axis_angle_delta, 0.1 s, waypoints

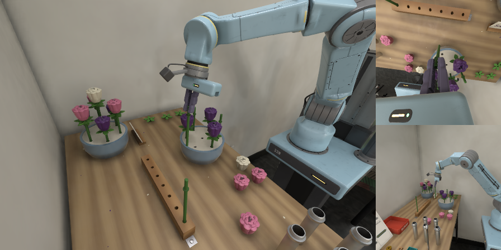R 620 -130 243, 25 9 -96, 33 -94 0, 6. Base. Camera 870 260 482, -45 -71 -54, -85 52 3

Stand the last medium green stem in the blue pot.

position: -3.3 -1.5 -0.8; rotation: -0.55 0.83 -0.08 0.3; gripper: 0.4
base: 0.0 0.0 0.0
